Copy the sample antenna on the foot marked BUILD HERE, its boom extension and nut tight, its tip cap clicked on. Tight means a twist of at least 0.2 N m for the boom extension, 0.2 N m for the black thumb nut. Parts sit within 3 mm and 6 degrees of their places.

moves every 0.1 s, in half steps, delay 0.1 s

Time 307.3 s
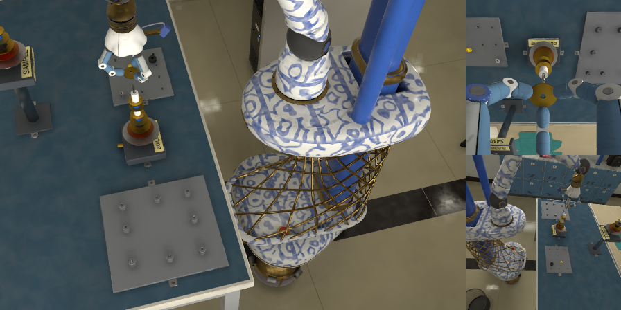C555 R450733477500600500475500403030t500476632i520511633m480511632e530655481

R501536498500502500500
R500534500e495506487
R500526500e497506488
R500518500
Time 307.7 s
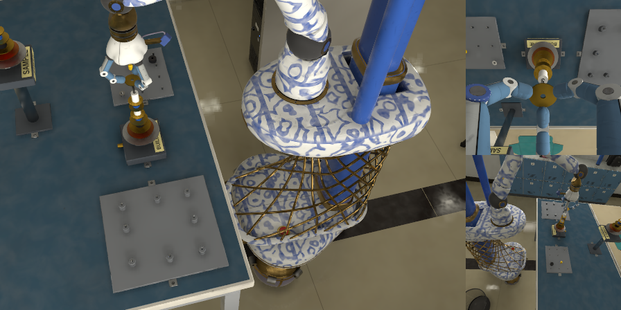C555 R450740476500600500474500403030t500476632i520511633m480511632e529657479

R500512500
R500510500
Ri495496497m504498498
hold
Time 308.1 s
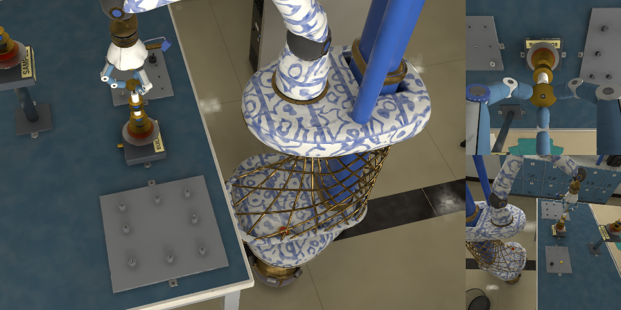C555 R450743476500600500474500403030t500476632i520511633m480511632e528657478

hold
R500516500
R500530500
R500530500
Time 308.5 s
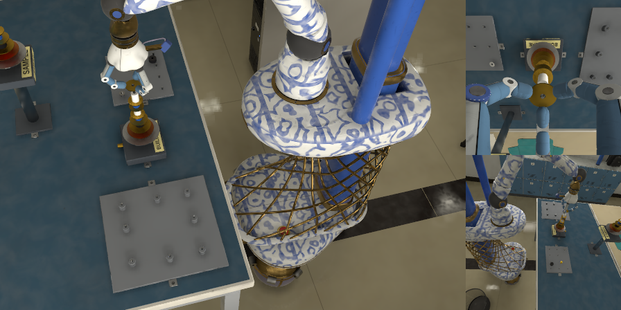C555 R450745476500600500474500403030t500476632i520511633m480510632e528658478

R500522500t500502499i496497497m503499498
R500512500t500501499i499499499m501500499
R500502500t500499500i501500500m499500500
Rt500499500i502501500m499501500
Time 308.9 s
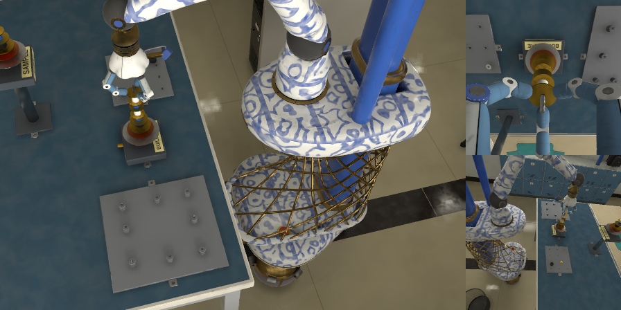C555 R450750476500600500474500403031t500475632i520511633m480511632e527659477

Rt500498500m498501500
Rt500494500i506504500m494504500
Rt500495500m495504501
Ri504503500
